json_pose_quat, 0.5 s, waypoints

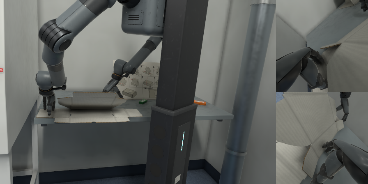R 367 -91 850, -14 -26 -95, 43 85 -30, 96, tips 17 -13 122, 30 112 121, 6 107 125, -18 106 121. L 503 242 818, 1 0 -100, -82 57 -1, 58, tips 14 -8 123, 27 -81 124, 6 -85 124, -16 -86 121. Base. Camera -587 849 1224, 62 -76 -22, -76 -64 8
{"right": {"position": [0.367, -0.091, 0.850], "rotation": [0.037, -0.231, -0.961, 0.146], "gripper": 0.096, "thumb": [0.017, -0.013, 0.122], "index": [0.030, 0.112, 0.121], "middle": [0.006, 0.107, 0.125], "ring": [-0.018, 0.106, 0.121]}, "left": {"position": [0.503, 0.242, 0.818], "rotation": [0.005, -0.466, 0.885, -0.002], "gripper": 0.058, "thumb": [0.014, -0.008, 0.123], "index": [0.027, -0.081, 0.124], "middle": [0.006, -0.085, 0.124], "ring": [-0.016, -0.086, 0.121]}, "base": [0.000, 0.000, 0.000]}

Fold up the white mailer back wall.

{"right": {"position": [0.378, -0.041, 0.866], "rotation": [0.059, -0.303, -0.935, 0.177], "thumb": [0.017, -0.012, 0.122], "index": [0.029, 0.107, 0.123]}, "left": {"position": [0.500, 0.242, 0.801], "rotation": [0.001, -0.468, 0.884, -0.001], "gripper": 0.059, "thumb": [0.017, -0.009, 0.123], "index": [0.027, -0.085, 0.125]}}
